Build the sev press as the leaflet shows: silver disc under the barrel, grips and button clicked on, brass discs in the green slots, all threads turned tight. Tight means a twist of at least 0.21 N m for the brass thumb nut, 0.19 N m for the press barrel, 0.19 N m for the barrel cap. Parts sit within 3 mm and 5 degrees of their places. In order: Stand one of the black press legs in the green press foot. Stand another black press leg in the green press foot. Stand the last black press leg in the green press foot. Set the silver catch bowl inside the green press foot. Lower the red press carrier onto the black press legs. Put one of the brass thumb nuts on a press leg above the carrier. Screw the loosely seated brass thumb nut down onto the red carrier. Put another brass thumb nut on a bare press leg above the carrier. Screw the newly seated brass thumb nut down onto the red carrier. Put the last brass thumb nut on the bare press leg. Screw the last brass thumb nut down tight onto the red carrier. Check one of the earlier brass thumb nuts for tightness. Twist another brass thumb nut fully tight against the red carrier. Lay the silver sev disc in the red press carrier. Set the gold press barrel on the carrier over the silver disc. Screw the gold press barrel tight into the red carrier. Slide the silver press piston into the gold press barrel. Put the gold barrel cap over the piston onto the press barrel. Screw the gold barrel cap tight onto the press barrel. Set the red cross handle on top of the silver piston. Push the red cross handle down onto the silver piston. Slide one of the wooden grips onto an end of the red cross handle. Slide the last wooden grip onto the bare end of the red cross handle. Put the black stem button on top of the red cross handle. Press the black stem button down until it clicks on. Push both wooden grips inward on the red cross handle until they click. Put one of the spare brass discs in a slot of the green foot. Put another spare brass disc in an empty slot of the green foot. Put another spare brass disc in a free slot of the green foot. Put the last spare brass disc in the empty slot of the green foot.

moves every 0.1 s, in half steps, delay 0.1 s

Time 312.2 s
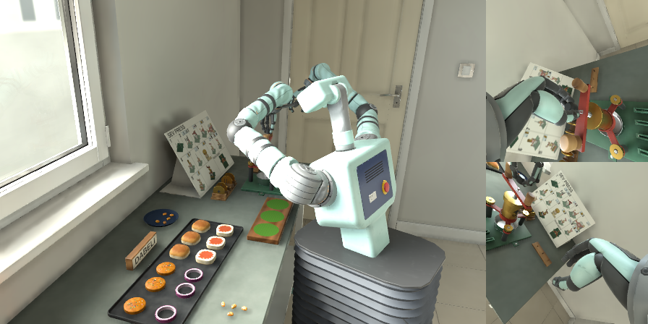C521 R568613710500600500400500500033t512516604i518562606m503562605e641608676 L531622653501600499549499413013t514475604i518450605m503449605e501599573

L498498496
hold
hold
hold
L500496494
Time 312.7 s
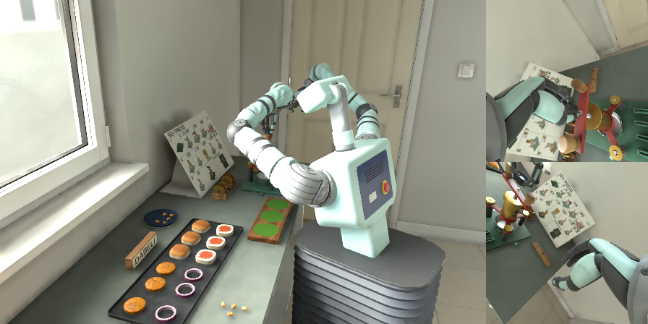C521 R568613710500600500400500500033t512516604i518562606m503562605e641608676 L531622653501600499549499413013t514475604i518450605m503449605e501600573

hold
L500496494
hold
hold
L501506499506500503500
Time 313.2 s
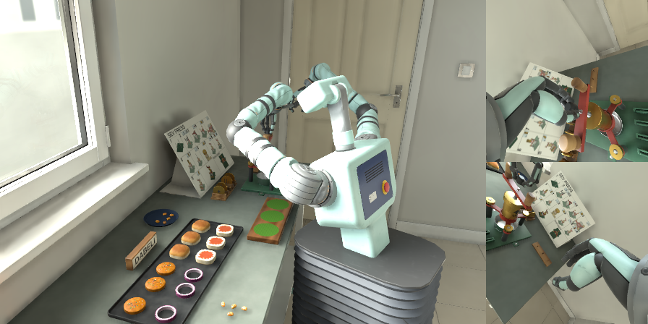C521 R568613710500600500400500500033t512516604i518562606m503562605e641608676 L531622652501600499549499413013t514475604i518450605m503449605e501600573

L501516499507500504500t501483495
L500518497506500503500
L500516497
L500514497
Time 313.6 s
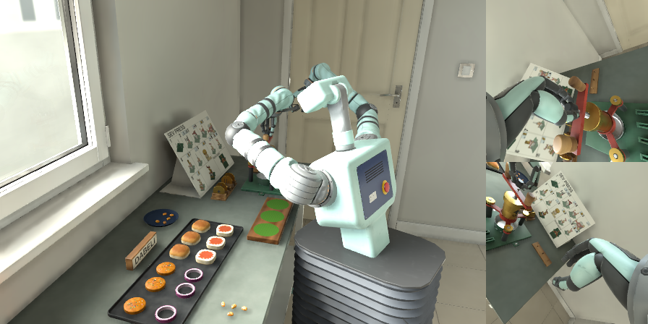C521 R568613710500600500400500500033t512516604i518562606m503562605e641608676 L531625653499600503549503413013t513475604i518450605m503449605e499603573

L503510497
L501506496
hold
hold
